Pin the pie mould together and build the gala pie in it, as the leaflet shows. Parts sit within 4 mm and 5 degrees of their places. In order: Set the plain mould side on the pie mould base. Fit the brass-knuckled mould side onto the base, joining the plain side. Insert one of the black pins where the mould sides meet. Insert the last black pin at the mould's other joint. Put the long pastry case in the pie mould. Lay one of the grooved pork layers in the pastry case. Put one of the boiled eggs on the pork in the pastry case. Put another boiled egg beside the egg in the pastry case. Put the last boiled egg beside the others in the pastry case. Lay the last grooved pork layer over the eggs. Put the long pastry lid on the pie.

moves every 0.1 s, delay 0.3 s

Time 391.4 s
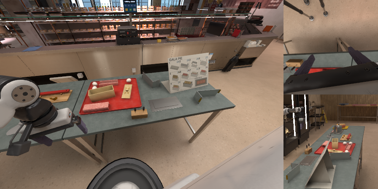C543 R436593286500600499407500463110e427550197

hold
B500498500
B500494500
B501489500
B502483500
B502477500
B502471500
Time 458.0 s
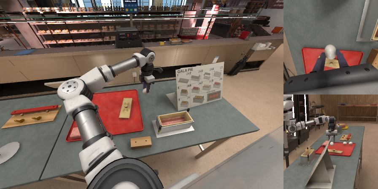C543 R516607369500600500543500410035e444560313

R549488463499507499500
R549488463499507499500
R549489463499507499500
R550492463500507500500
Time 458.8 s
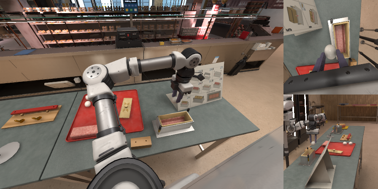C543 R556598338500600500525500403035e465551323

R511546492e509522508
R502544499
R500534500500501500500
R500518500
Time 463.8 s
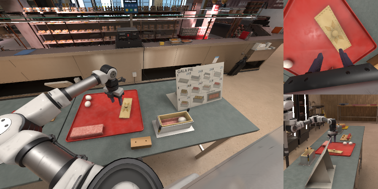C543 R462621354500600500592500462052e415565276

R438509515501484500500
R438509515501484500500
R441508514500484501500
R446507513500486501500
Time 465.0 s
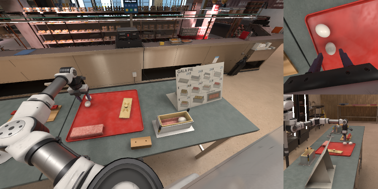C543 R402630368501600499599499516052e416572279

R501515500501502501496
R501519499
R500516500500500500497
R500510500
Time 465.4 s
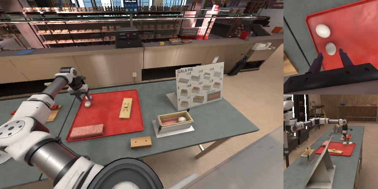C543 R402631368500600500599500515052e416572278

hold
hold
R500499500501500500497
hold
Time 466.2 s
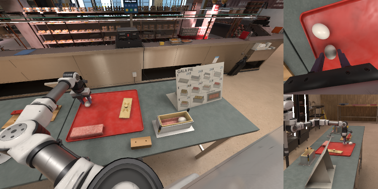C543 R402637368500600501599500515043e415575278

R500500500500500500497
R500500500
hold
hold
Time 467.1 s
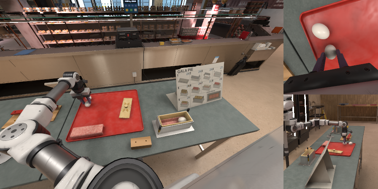C543 R403636368500600500599500514035e415574277

R557472485500516500500
R562479484499517500500e499490492
R564483483499518500500
R564487483499519500500
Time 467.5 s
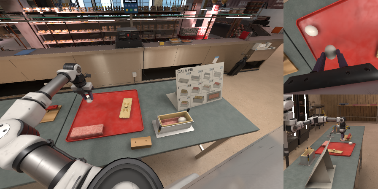C543 R415621364499600501600501501035e414566273

R564488482499518499500
R565488482500518499500
R565489483500518499500
R566488483499519500500
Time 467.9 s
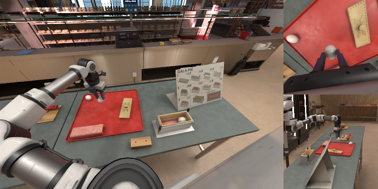C543 R441614357499600501597502476035e414562270

R566488483499519500500
R565488483500518499500
R565489482500518499500
R565488482500518499500
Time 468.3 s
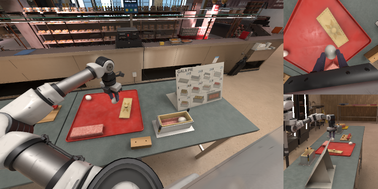C543 R467609350499600501588501452035e416558275

R565488483499518500500e523492536
R564488483499518500500
R564488483500519499500
R565488482500518499500
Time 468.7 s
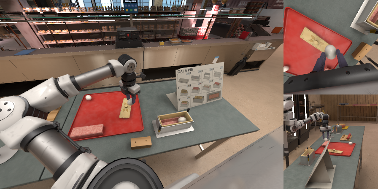C543 R493604343499600501573501431035e423554286

R565489482500518499500
R565492483500518500500
R564498483499518500500
R562509483499518500500
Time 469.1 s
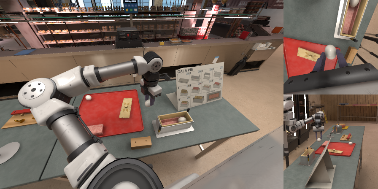C543 R519599335500600501552501415035e436550301

R556522485500516499500
R537538490500511499500
R518550496500505499500
R505548500
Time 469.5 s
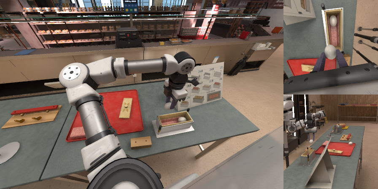C543 R545598328499600500529500404035e456546316

R500538500e501522507
R499520500e499512503
Re499505501
hold
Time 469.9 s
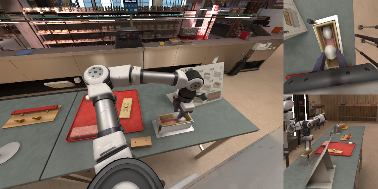C543 R556616325500600500519500402035e465553323

R500500500
R500501500
R499503500500501501500
R498506500500502501500
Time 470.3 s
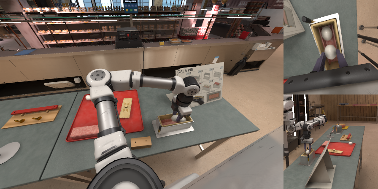C543 R556621325500600500519500402035e465556324

R499511500
R499515500
R500516500
R500515500
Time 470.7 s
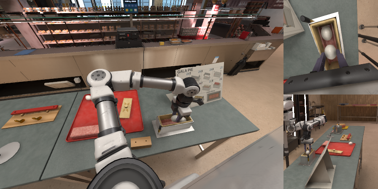C543 R555622325499600500518500402035e465557325

R500511500
R500507500499500500503
R500504501
R500501501500500500500
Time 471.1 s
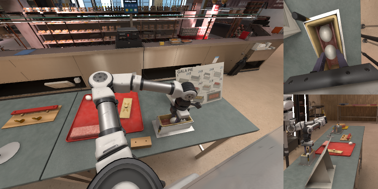C543 R555629325499600500517500401035e465560325

hold
hold
R500500500
hold
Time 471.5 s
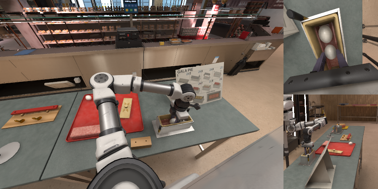C543 R555631325499600499517500401036e465561326

hold
hold
R500500500500500500497
R500500500500500500496
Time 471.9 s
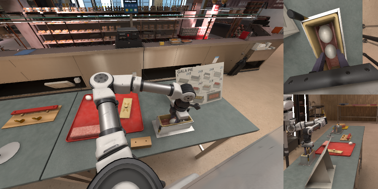C543 R555631325499600500517500401038e465561326

R500493500
R500480500
R500464500
R499451500
R487453504500502500518
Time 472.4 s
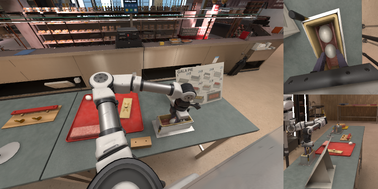C543 R555629325499600500517500401034e465560325

R467465511500505500500
R450483518500507500500
R442497522500508500500
R440506522500508501500
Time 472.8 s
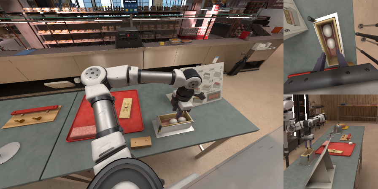C543 R552611327500600500515500401034e463552322

R440509522500509501500
R440509522500509501500
R441509522500508500500
R441509522500508500500
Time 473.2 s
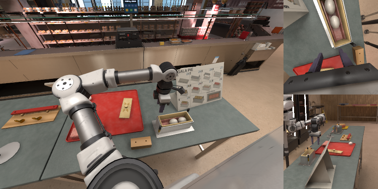C543 R529610335500600500504500400052e444555312

R441510522500509501500
R441509522500509501500
R441509522500509500500
R440509522500508500500
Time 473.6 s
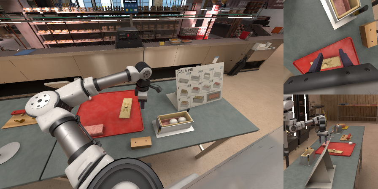C543 R504613344500600500492500400052e429562298

R440509522501508501500
R441509522501509501500
R441509522501509501500e492513487
R441509522500509500500e494512490
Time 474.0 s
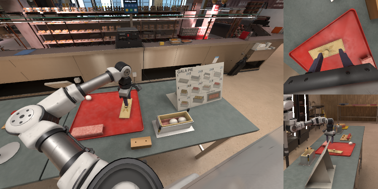C543 R480617354500600499480500402052e421568288

R442509522500509500500
R441509522500508501500
R442509522501508501500
R442509522501509501500
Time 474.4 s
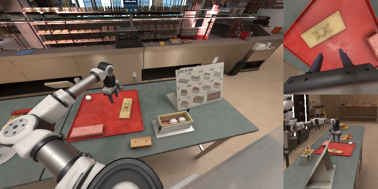C543 R456621363500600500467500405052e417572282

R442509522501509500500
R441508522501509500500
R441508523501509501500
R445508522500508501500
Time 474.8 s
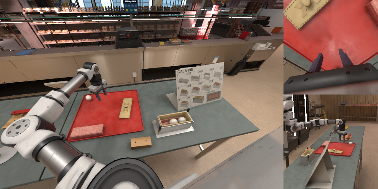C543 R432625372500600500456500410052e417574282

R450508520500508501500
R458507517501507501500
R469505514501505501500
R481502509
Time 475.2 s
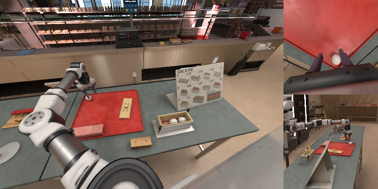C543 R408629380501600499446500416052e421575290

R493501505
hold
hold
R500499501
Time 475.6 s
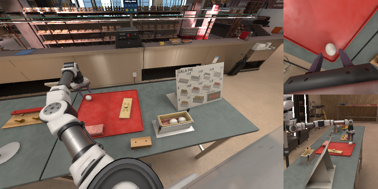C543 R396630385500600500441500419052e428576300

hold
hold
R501508501500499500497
R501515501500498500496
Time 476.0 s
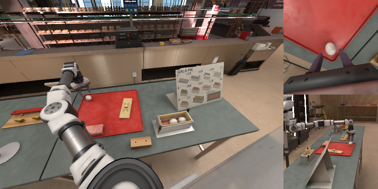C543 R396630385500600500441500419052e428576300

R500519501
R499515501
R500509500501500500497
hold
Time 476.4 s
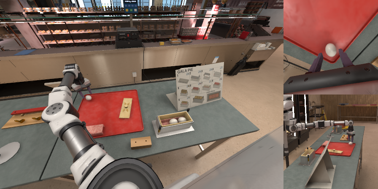C543 R397634385500600500442500418048e428577300

R500501500500500500500
R500500500500500500497
hold
R500500500500500500497
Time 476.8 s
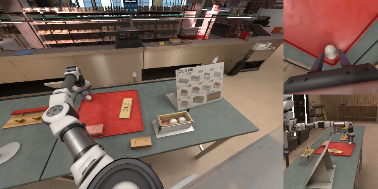C543 R397637385500600501443501418045e428579300

hold
R500500500500500500497
hold
R500500500500500500497
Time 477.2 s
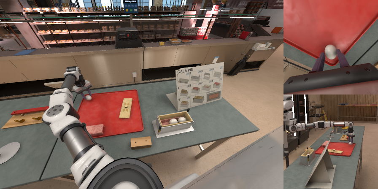C543 R397638385500600501442500418039e428579300

hold
hold
R500500500500500500496
R500500500500500500509
hold
